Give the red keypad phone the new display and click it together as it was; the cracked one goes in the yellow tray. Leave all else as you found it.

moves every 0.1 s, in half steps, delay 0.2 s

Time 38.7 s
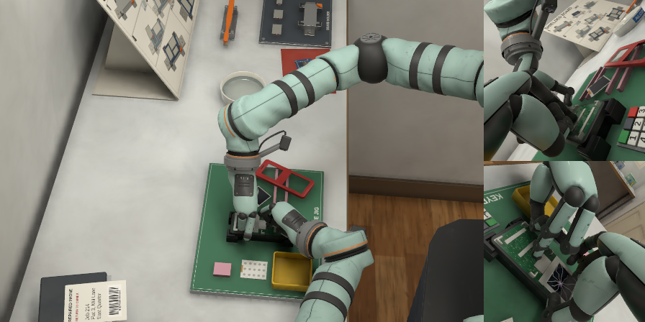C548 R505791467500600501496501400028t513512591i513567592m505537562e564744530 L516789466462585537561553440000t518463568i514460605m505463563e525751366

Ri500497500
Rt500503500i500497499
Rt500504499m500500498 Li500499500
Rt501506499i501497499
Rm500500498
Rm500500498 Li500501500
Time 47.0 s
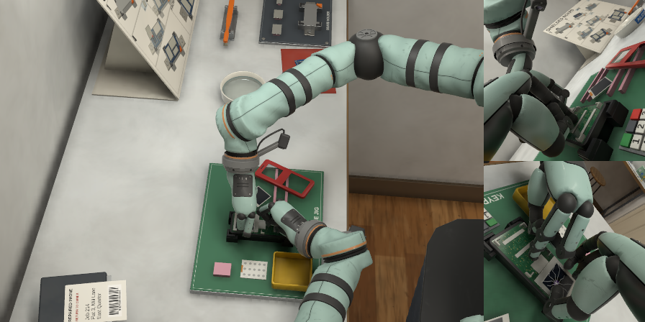C548 R504790468501600508497508400015t514520590i514558592m505537562e562741529 L515789467461584538560554441000t518463568i515463603m505463563e525752365

Rt500496500i500504500 L504502497i500501499
Rt499491500i499509499
Li500500499
Ri499505500 Li500499499
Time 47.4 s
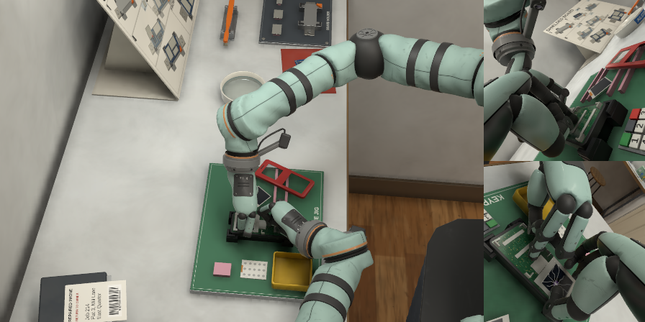C548 R505789467500600508497508400018t514518590i514561592m505537562e562740529 L515789466461584538560554441000t518464568i515463603m505463563e525752365

Li500499500
Li500498500
Li499497500
Li499497500
Li499496500
Li499495501
Li499495501
R502498501497500501500 L500504500i499494501
R502502501490500502500 L500512500i499494501
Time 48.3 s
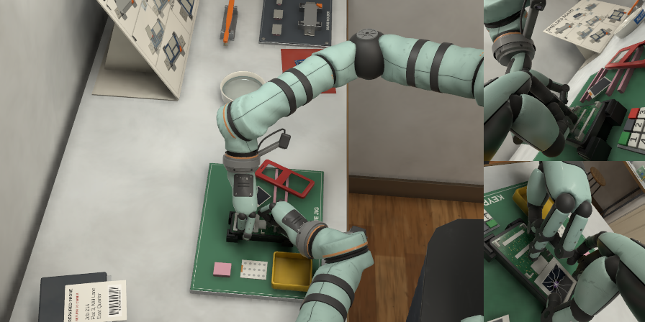C548 R505789467500600508497508400029t513511590i513567592m505537562e562740529 L515789466461584538560554441000t518463568i515461604m505463563e525752365

R502506501486500502500 L501520498i499493501
R502508501491500500500 Li499493501
R499508502 L496518503i499495500
Li499496500
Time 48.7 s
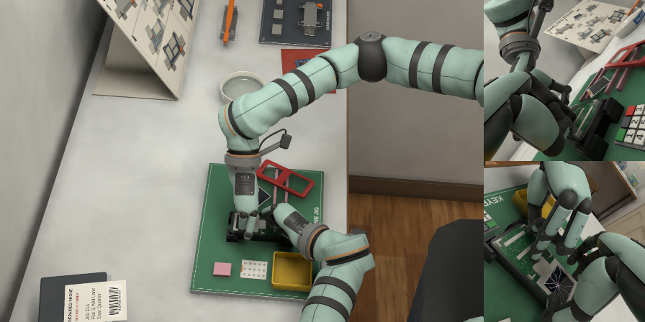C548 R505790467500600501497501400029t513511590i513567592m505537562e563743530 L516789466460583538559555441000t518463568i514457605m505463563e526753365

Li499496500
Ri500499500 Li499496500
Ri501495500 Li499497500
Li499497500
Ri501495500 Li499497500
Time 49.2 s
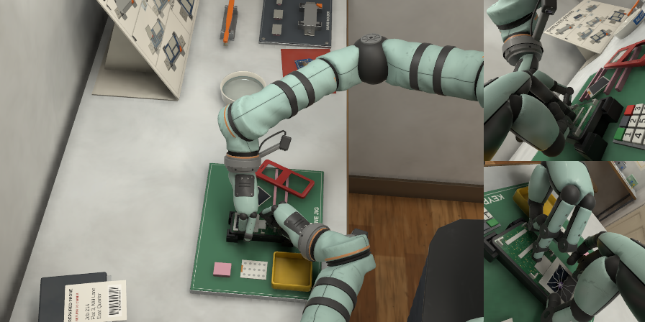C548 R505791467500600501497501400028t513511590i513567592m505537562e564744530 L516789466460583538559555441000t518463568i514456606m505463563e526753365

Ri500495500 Li499497500
Rt500503500i500497499 Li499497500
Rt500506500i500496499m500500498 Li499497500
Ri500498499m500500497 Li499497500
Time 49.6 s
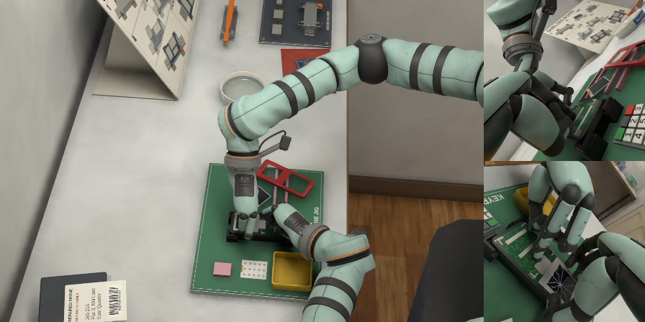C548 R505791467500600501497501400025t513511590i514561592m505537562e563744530 L516789466460583538559555441000t518463568i514457605m505463563e526753365

Rt500505499i500497499 Li499497500
Li499497500
R500500500498500499500m500500499 Li499497500
Ri501496499 Li499497500
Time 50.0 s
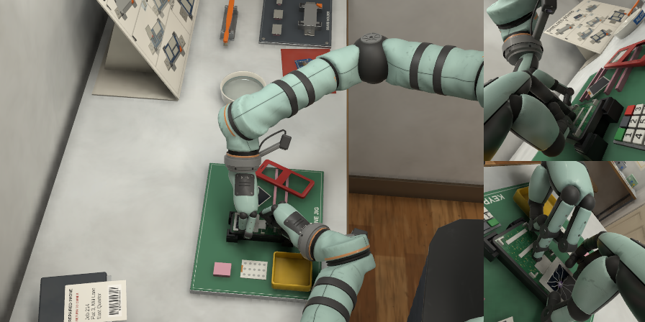C548 R505791467500600501497501400024t513513591i514561591m505537559e564744530 L516789466460583538559555441000t518463568i514457605m505463563e526753365

Li499497500
Li499497500
R499498497500500500500 Li499497500
R501496498502500501500 Li499497500
R501494498504500500500 Li499497500
R498492499505500498500t500505498i500494498m500500499 Li499497500
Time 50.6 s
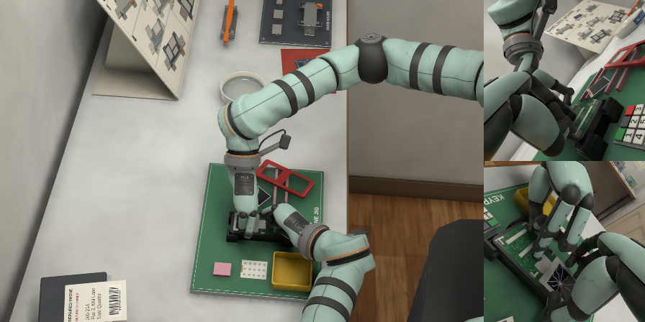C548 R505791467500600501497501400023t513513591i514561592m505537559e564744530 L516789466460583538559555441000t518463568i514457605m505463563e526753365

R498492499504500500500 Li499497500
R501492498504500500500t500507497i501493497m500500498 Li499497500
R500492500504500500500 Li499497500
R498490499504500500500t501510496i502491497m500500498 Li499497500
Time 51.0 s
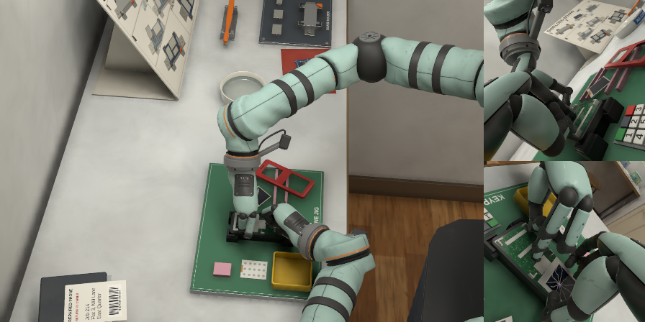C548 R505790467500600504497504400023t513513592i514561592m505537558e563742529 L516789466460583538559555441000t518463568i514457605m505463563e526753365

R500490500504500500500 Li499497500
R500490500t500512495i501489496 Li499497500
R500488500503500499500 Li499497500
R500488500504500500500t500513495i501488496m500500499
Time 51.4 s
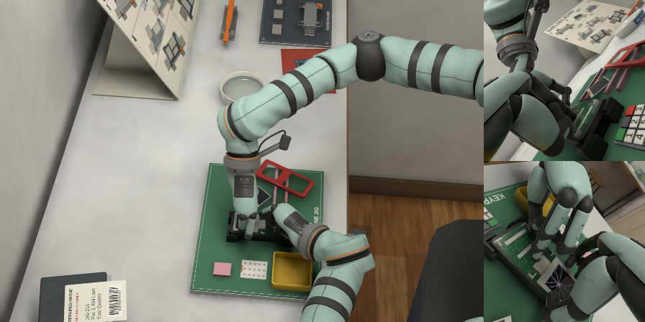C548 R505790467500600507497507400023t514513593i514561592m505537556e562742529 L516789466460583538559555441000t518463568i514457605m505463563e526753365

R500488500t500514494m500500498
Rt500515493i502487495
R500488500504500500500
R500486500
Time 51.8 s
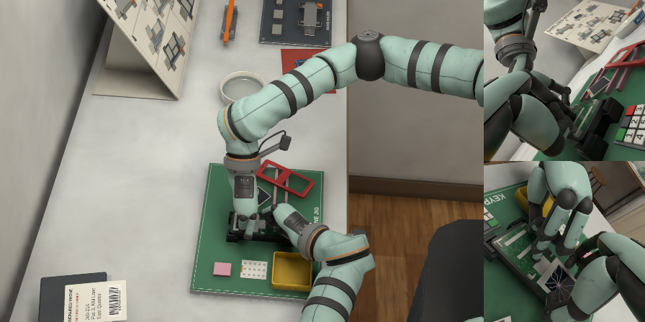C548 R505790467500600508497508400023t513513593i514560592m505537555e562741529 L516789466460583539559555441000t518463568i514457605m505463563e526753365

hold
Rt501516493m500501499
hold
hold
